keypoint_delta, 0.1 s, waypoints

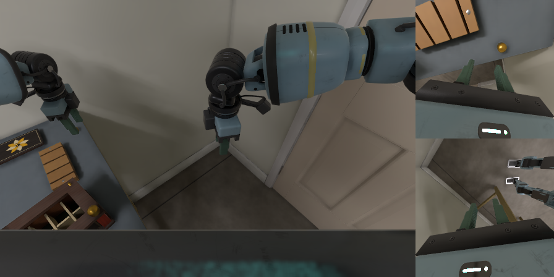R 37 418 334, 0 100 -1, 18 -1 -98, 35. L -432 478 461, 0 100 0, -18 0 98, 46. Base. Head 0 50. Camera 541, 0 76 64, 100 0 0

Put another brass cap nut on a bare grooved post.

R501501500 L465504516497500500499500500 B500500500 E501500
